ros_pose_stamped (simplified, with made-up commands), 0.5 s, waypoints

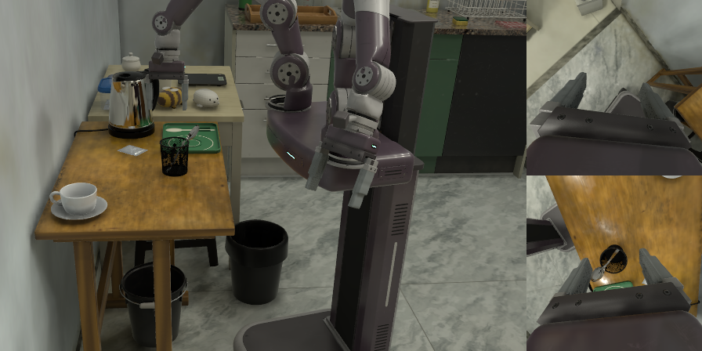R 383 -287 969, 5 20 -98, 96 -29 -1, 85. L 198 398 1002, 38 20 -90, 45 -89 -1, 94. Base. Camera 696 1346 1512, -32 -85 -41, -94 33 4
right_pose: {position: {x: 0.3830, y: -0.2871, z: 0.9690}, orientation: {x: -0.798, y: -0.593, z: -0.082, w: 0.064}}
right_gripper: {position: 0.0850}
left_pose: {position: {x: 0.1983, y: 0.3981, z: 1.0020}, orientation: {x: -0.949, y: -0.224, z: -0.216, w: 0.056}}
left_gripper: {position: 0.0940}
base: {forward: 0.0000, left: 0.0000, turn_left: 0.000}

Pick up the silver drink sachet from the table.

right_pose: {position: {x: 0.4229, y: -0.4117, z: 0.9105}, orientation: {x: -0.624, y: -0.781, z: -0.026, w: -0.002}}
left_pose: {position: {x: 0.1983, y: 0.3978, z: 1.0020}, orientation: {x: -0.949, y: -0.225, z: -0.216, w: 0.057}}
base: {forward: -0.0001, left: -0.0001, turn_left: 0.000}
